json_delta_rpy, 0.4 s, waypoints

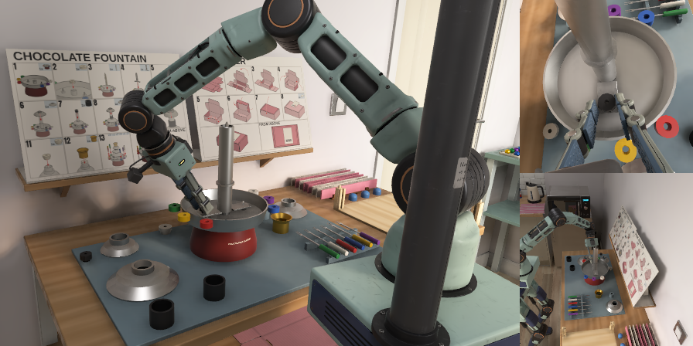R 529 204 983, 19 -53 -83, -94 -35 1, 29. Base. Camera -390 497 1358, 86 -42 -29, -42 -90 5

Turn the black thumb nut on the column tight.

{"arm": {"position": {"x": 1.4, "y": -19.3, "z": -0.2}, "rotation": {"roll": 0.1, "pitch": -0.2, "yaw": 0.1}}, "base": {"forward": 0.1, "left": 0.1, "turn_left": 0.0}}
